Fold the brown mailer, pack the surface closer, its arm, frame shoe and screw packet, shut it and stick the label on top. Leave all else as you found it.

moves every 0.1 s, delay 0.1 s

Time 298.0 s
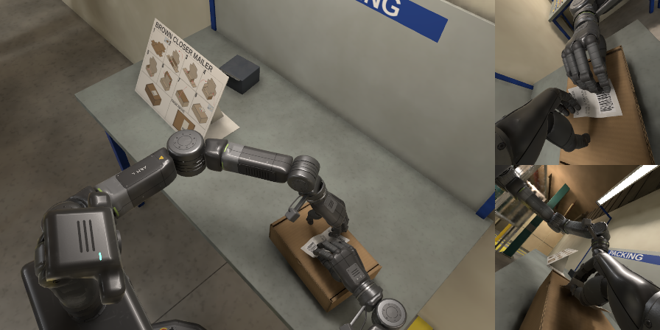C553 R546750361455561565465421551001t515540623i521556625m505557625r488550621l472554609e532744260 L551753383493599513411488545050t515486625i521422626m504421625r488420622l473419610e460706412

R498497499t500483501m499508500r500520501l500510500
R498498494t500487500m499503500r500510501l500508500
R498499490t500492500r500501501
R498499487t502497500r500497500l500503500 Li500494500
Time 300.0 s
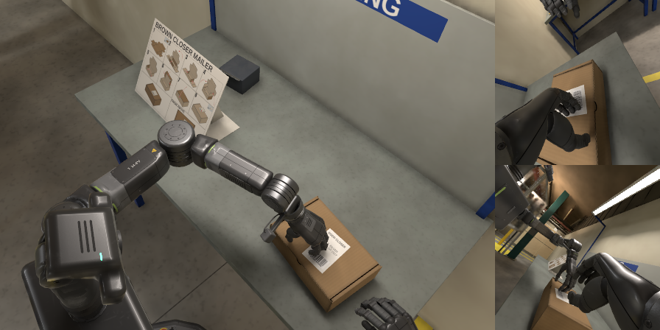C553 R563732315455561565465421550024t515527624i521566625m504566625r488567621l472569609e531736238 L537754368492599513411487544049t515486625i522424625m504421625r488420622l473419610e455704416

L516501489i500496501
L520501504i500494501
L524501517i500493501
L526502522i500492500
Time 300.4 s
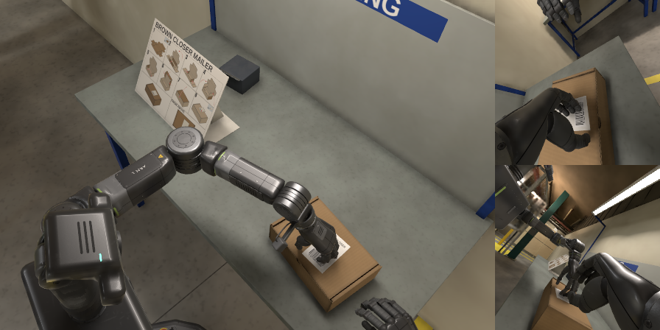C553 R564732315455561565465421550024t515527624i521566625m504566625r488567621l472569609e531736238 L544754366492599514411486544048t515486625i522425625m504421625r488420622l473419610e461704410

L526502522
L526503522i499492500
L517494520501498500500
L500479516500496499500e497486504
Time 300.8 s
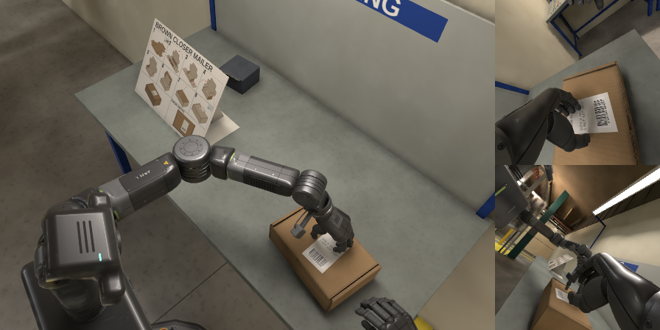C553 R564732315455561565465421550024t515527624i521566625m504566625r488567621l472569609e531736238 L555753374492599513411487544050t515486625i522421625m504421625r488420622l473419610e465706404

L482470516499492498500
L467474521499488497500i500503500
L459483526498485497500i500504500
L457487527497484497500
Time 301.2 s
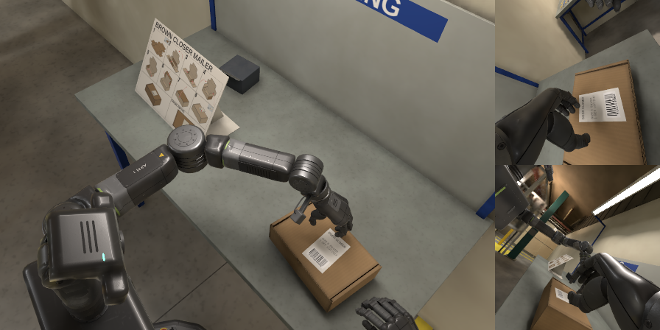C553 R564732315455561565465421550024t515527624i521566625m504566625r488567621l472569609e531736237 L548744382493599511406490532052t515486625i521418625m504421625r488420622l473419610e454700417

L458487527497484497500i500502500
L459488526497485497500
L459487526497485497500e457492524
L458487527497484498500
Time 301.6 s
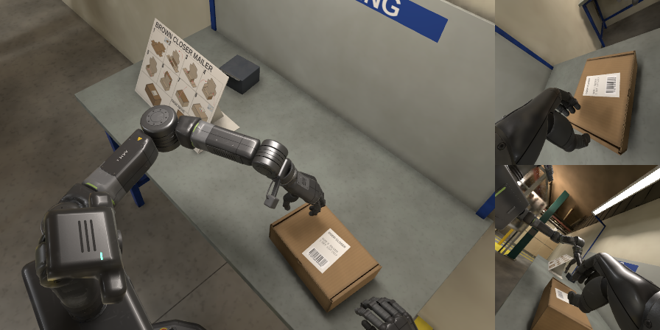C553 R564732315455561565465421550024t515527624i521566625m504566625r488567621l472569609e531736238 L531740393496600505401496511051t515486625i521421625m504421625r488420622l473419610e436697430

L458487527497484498500
L458488527497484497500
L467490521498488498500
L482495511499494499500
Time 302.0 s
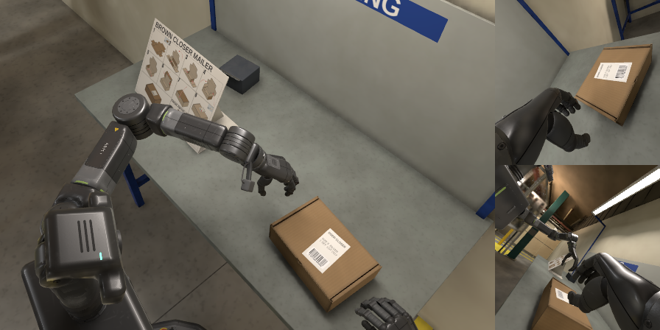C553 R564732315455561565465421550024t515527624i521566625m504566625r488567621l472569609e531736238 L514735404500600501401500488051t515486625i521421625m504421625r488420622l473419610e418697436

hold
hold
L500499499500500501500
hold
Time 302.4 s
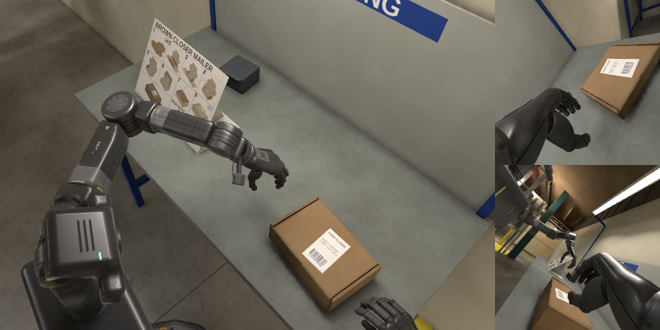C553 R564732315455561565465421550024t515527624i521566625m504566625r488567621l472569609e531736238 L512734405500600500401501485051t515486625i521421625m504421625r488420622l473419610e417697436

hold
hold
hold
L499499501
hold
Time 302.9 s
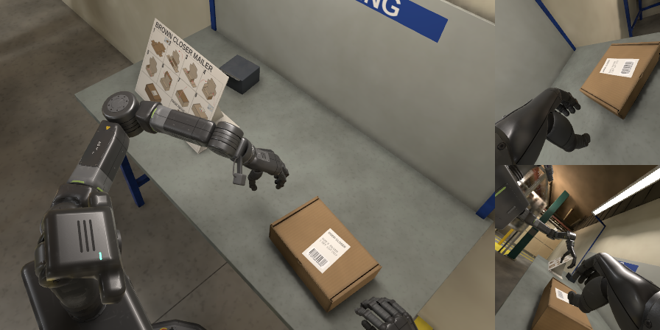C553 R564732315455561565465421550024t515527624i521566625m504566625r488567621l472569609e531736238 L512734405500600500401500485051t515486625i521421625m504421625r488420622l473419610e417696436

hold
hold
L515503489501506501500
L532507477502513502500
L542509469503516503500e548499483
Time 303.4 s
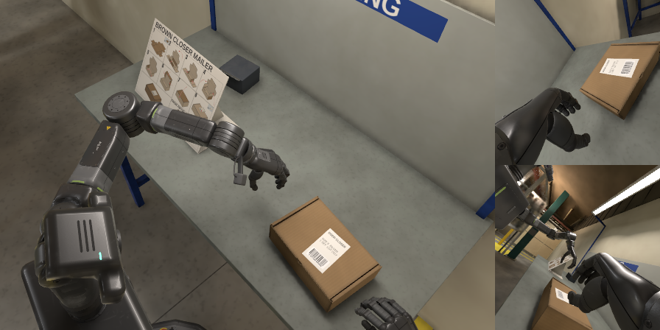C553 R563732315455561565465421550024t515527624i521566625m504566625r488567621l472569609e531736238 L516735402499600501400499491051t515486625i521421625m504421625r488420622l473419610e425697434

L542508470503516503500e546498480
L540507470503516503500
L539508470503516503500
L539508471503515502500
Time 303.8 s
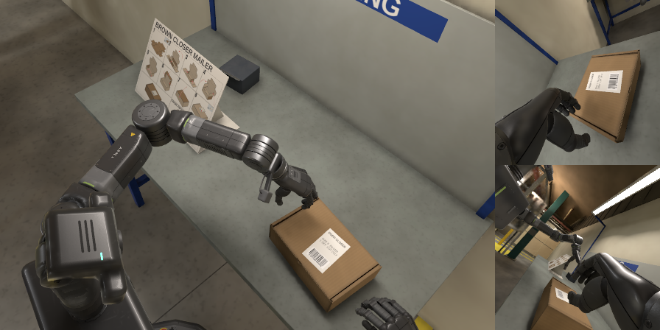C553 R564732315455561565465421550024t515527624i521566625m504566625r488567621l472569609e531736238 L534739390494600506401493514051t515486625i521421625m504421625r488420622l473419610e445697424

L540509471502516502500
L540509471502516502500
L538510472503515502500
L530520478503512502500e532510461
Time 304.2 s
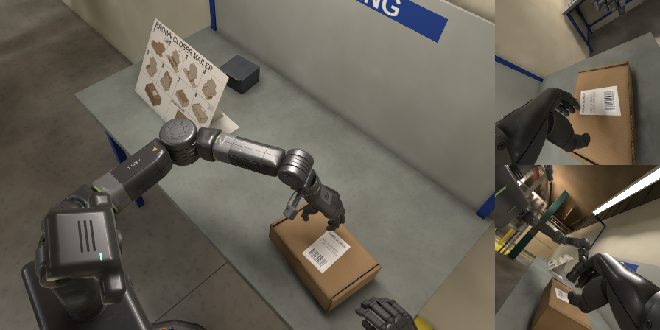C553 R564732315455561565465421550024t515527624i521566625m504566625r488567621l472569609e531736238 L551743378492599511407488535051t515486625i521421625m504421625r488420622l473419610e462700408

L520530485502508501500e522514471
L509528494e510514486
L501517498500501499500
L491507495
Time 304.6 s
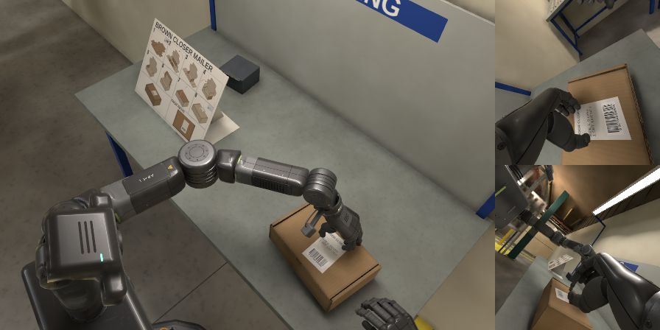C553 R564732315455561565465421550024t515527624i521566625m504566625r488567621l472569609e531736238 L559753372491599514411486544050t515486625i521421625m504421625r488420622l473419610e468705401

L482505488
L478505483
L477505483
L477505483i502499501
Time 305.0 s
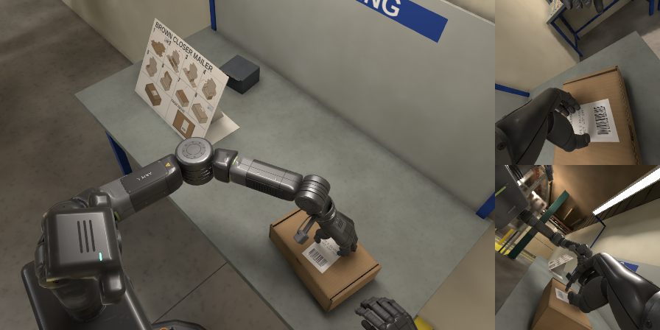C553 R563732315455561565465421550024t515527624i521566625m504566625r488567621l472569609e531736238 L553754367493599514411488544050t515486625i520422625m504421625r488420622l473419610e464705406

L476505483e494497508
L476506483e494496507
L476506486
L476506498i502499501
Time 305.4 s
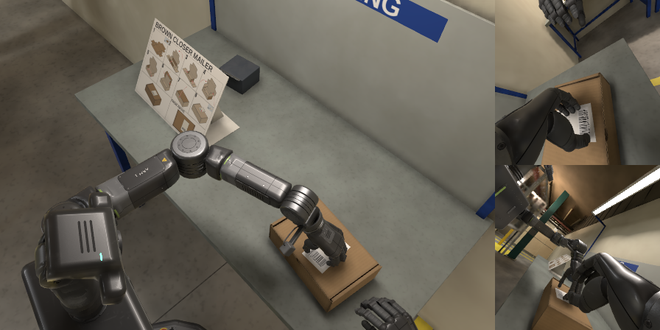C553 R564732315455561565465421550024t515527624i521566625m504566625r488567621l472569609e531736238 L545754361494599513411488544050t515486625i520421625m504421625r488420622l473419610e461703409

L475506513
L475506523
L476503526i501506500
L481487522501499503500i500508500
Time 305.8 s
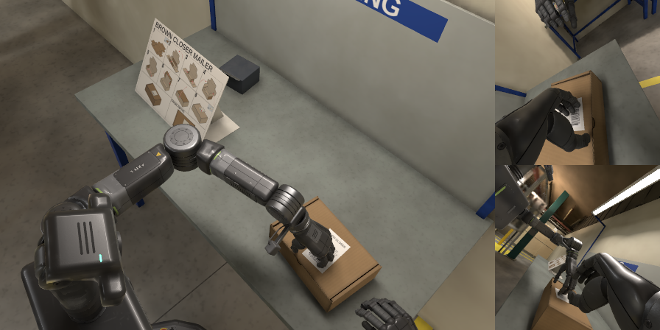C553 R564732315455561565465421550024t515527624i521566625m504566625r488567621l472569609e531736238 L537754364494599513411489545054t515486625i523414626m504421625r488420622l473419610e454704417

L486470518500497502500i499508499e487482510
L484464524499494499500i499503499e478481516
L477474535497490498500i499500500e469490522
L473483543496488497500i499498500e460497526
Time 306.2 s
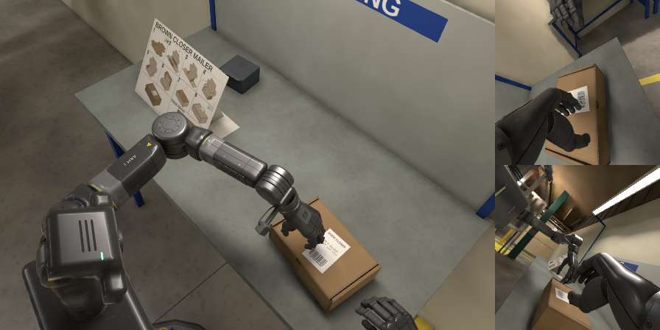C553 R564732315455561565465421550024t515527624i521566625m504566625r488567621l472569609e531736238 L530744374493599512409489539050t515486625i522423625m504421625r488420622l473419610e445698424

L473485545496488496500e458499524
L473486545496489496500e457499521
L474486543496489497500
L474486543496488497500
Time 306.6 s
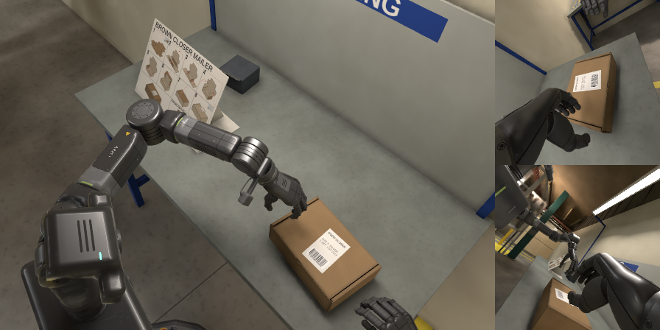C553 R564732315455561565465421550024t515527624i521566625m504566625r488567621l472569609e531735238 L520738392497600504403496524051t515486625i521421625m504421625r488420622l473419610e427698434

L475486541496489497500
L483491526498493498500
L492496510
L498499500500500501500
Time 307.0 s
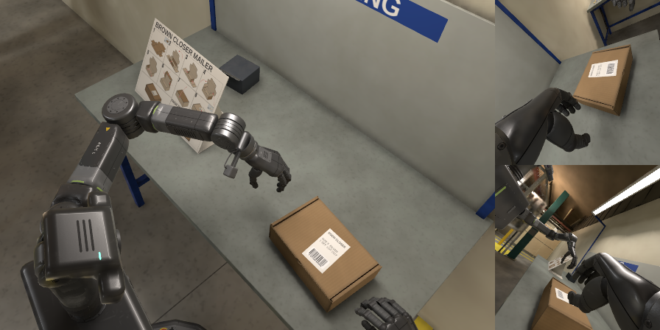C553 R563732315455561565465421550024t515527624i521566625m504566625r488567621l472569609e531735238 L512734406501600500401501511051t515486625i521421625m504421625r488420622l473419610e416699437

hold
L500499500
hold
hold
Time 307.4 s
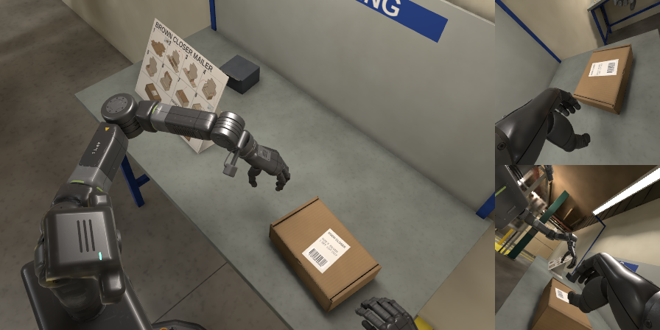C553 R564732315455561565465421550024t515527624i521566625m504566625r488567621l472569609e531735238 L512734406500600500401500512051t515486625i521421625m504421625r488420622l473419610e416699437

hold
hold
hold
hold
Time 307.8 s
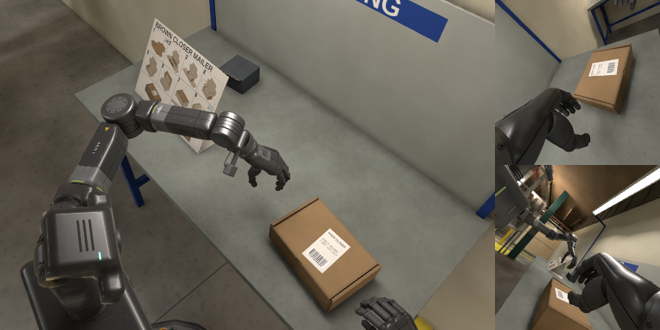C553 R564732315455561565465421550024t515527624i521566625m504566625r488567621l472569609e531735238 L512734406500600500401500512051t515486625i521421625m504421625r488420622l473419610e416699437

hold
hold
hold
hold
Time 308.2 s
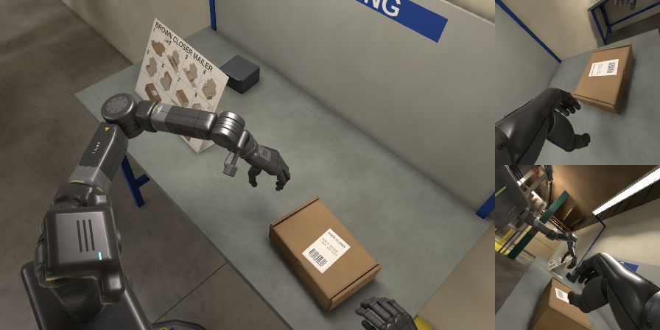C553 R564732315455561565465421550024t515527624i521566625m504566625r488567621l472569609e531735238 L512734406500600500401500512051t515486625i521421625m504421625r488420622l473419610e416699437

done
